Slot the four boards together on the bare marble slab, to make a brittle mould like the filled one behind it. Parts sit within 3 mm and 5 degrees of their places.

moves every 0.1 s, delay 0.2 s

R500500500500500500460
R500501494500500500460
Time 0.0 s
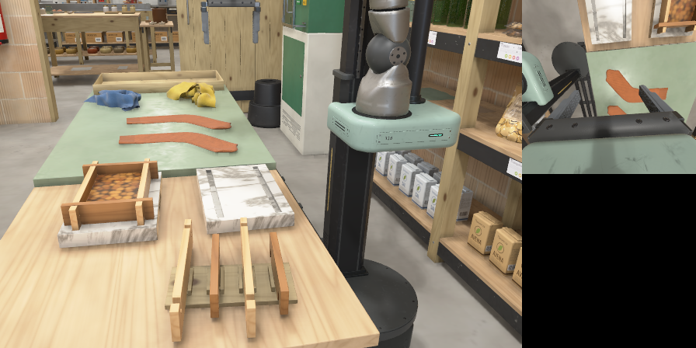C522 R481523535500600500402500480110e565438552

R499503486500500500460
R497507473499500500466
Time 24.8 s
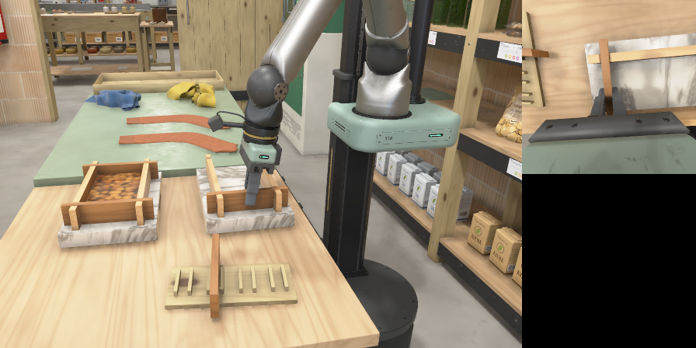C522 R493592452485599497480500598020e552469493

hold
hold
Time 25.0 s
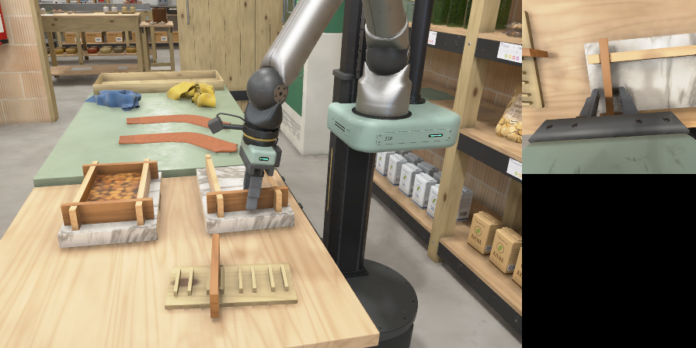C522 R493593452485599497480500598036e551469492

R501491500
R500482499
R499473495500497500500
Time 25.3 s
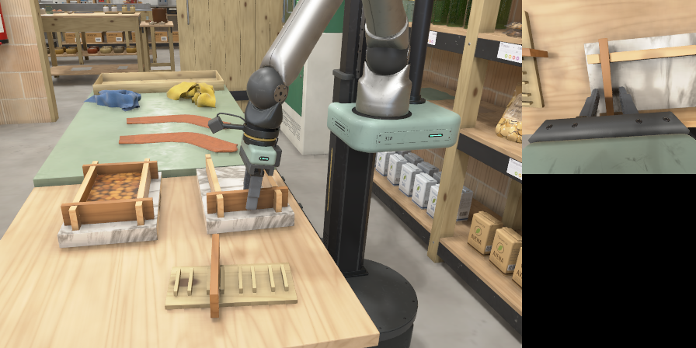C522 R493592452485599497480500598036e551469492

R497468489500493500500
R495471480500485501500
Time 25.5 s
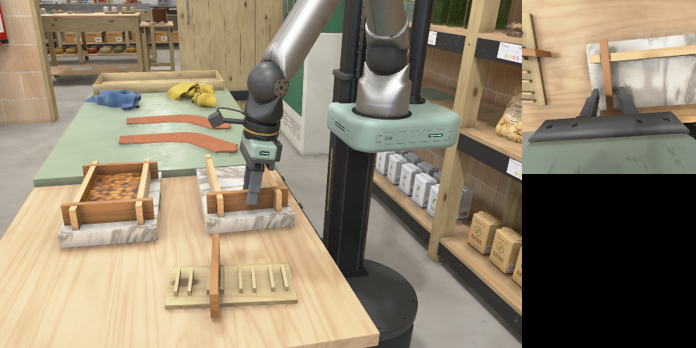C522 R493589452485599497480500598036e553467494

R493480472500477501500
R492487467499473501500
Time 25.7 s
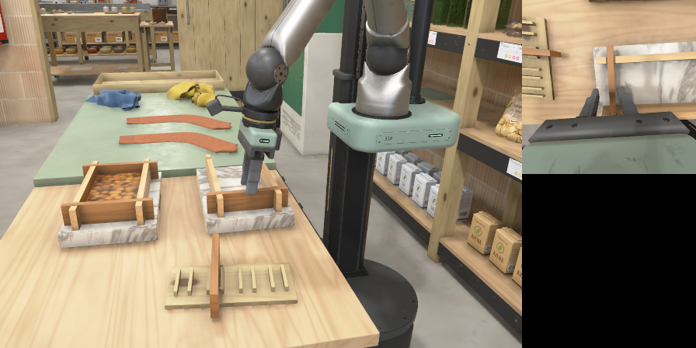C522 R492582450485599496475500597036e554465496

R491490466499473500500
R492493466499473500500
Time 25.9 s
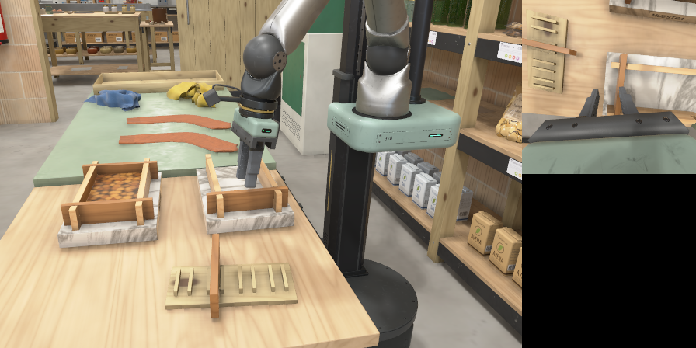C522 R491577444485599493459500591036e553465497

R492497465499472501500
R492499465499472501500
